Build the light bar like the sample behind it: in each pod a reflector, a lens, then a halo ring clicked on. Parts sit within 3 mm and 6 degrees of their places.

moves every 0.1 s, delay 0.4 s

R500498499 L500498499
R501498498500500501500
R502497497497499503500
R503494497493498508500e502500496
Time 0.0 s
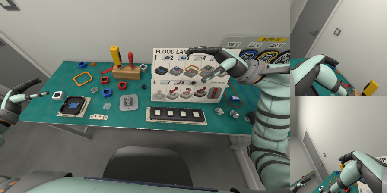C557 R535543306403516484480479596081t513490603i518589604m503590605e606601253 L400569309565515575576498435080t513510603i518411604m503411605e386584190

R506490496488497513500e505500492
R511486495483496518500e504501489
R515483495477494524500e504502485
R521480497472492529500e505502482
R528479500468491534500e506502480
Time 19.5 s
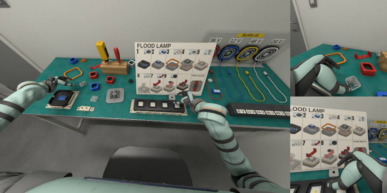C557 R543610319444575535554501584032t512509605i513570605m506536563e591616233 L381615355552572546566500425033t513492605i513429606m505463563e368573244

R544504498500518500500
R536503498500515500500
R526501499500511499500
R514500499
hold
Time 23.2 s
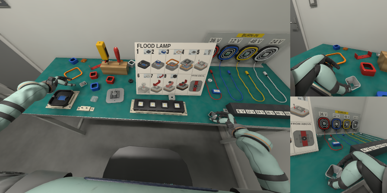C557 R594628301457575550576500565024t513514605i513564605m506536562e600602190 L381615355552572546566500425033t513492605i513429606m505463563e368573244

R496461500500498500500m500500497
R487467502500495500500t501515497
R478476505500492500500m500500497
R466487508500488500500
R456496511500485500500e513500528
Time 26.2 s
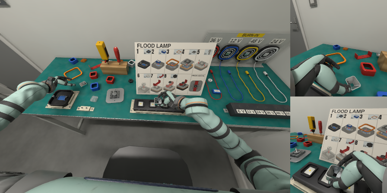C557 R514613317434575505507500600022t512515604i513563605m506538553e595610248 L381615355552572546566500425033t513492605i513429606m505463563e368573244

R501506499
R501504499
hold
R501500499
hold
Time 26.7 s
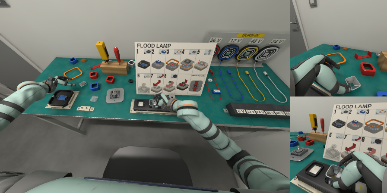C557 R510618317434575505507500600022t512515604i513563605m506538553e591613247 L381615355552572546566500425033t513492605i513429606m505463563e368573244

hold
R501498499t501507499i501493499
Rt499500500i500500501
R500497499t500499500i500501500
Rt500498500i500501500
R501497499t500498500i500502499
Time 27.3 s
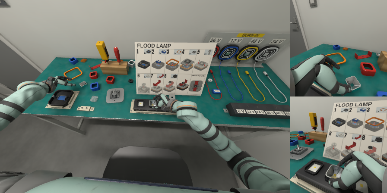C557 R510619317434575505507500600022t512515604i513563605m506538553e591613247 L381615355552572546566500425033t513492605i513429606m505463563e368573244

R502496499t500497500i500502500
R508488499t500494500i500506500m500499503
R514479498m500499506
R517474498501499499500t501497500m500498506
R517474500503496498500m500500505
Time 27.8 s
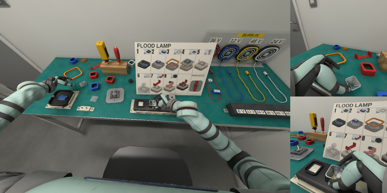C557 R510619317434575505507500600026t512513604i513565605m506538553e591613247 L381615355552572546566500425033t513492605i513429606m505463563e368573244

R514483502505492495500m500500504
R511493503507489492500
R509498504508488491500
R508500505508487491500
R507501505508487491500
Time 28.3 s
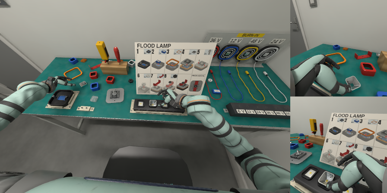C557 R517608317436576505503497600033t513508604i513571605m506536560e597608250 L381615355552572546566500425033t513492605i513429606m505463563e368573244

R507501504508487491500
R508501504508487491500
R508501504508487491500
R507501504508487491500
R507501504508487491500
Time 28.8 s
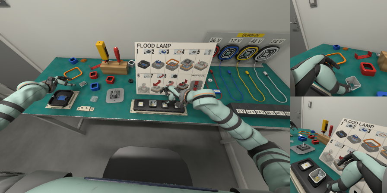C557 R522608320449586503478484596033t513508604i513571605m506536562e606600254 L381615355552572546566500425033t513492605i513429606m505463563e368573244

R508501504508487491500
R507500504508486491500
R507501504508487491500
R507501504509487491500
R507501503508487491500
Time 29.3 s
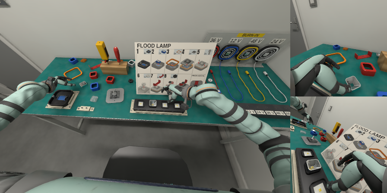C557 R526610323464593506451476584033t513508604i513571605m506536562e611592258 L381615355552572546566500425033t513492605i513429606m505463563e368573244

R508501503508487491500
R508502503508487491500
R508501504508487491500
R507501504508486491500
R507501503508487491500
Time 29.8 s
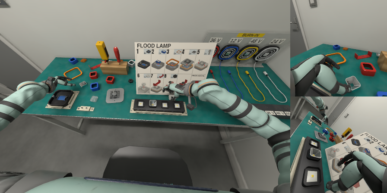C557 R530611326479597514428475564033t513508604i513571605m506536562e614585261 L381615355552572546566500425033t513492605i513429606m505463563e368573244

R508501503508487491500
R508502503508487491500
R507502503509487491500
R507501504509487490500
R508502504508487490500
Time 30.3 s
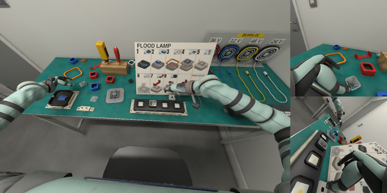C557 R534613328490597524412480542033t513508604i513571605m506536562e616580264 L381615355552572546566500425033t513492605i513429606m505463563e368573244

R508502503507488491500
R506501502506490493500
R504500501505493495500
R503499500502496498500
R501499499
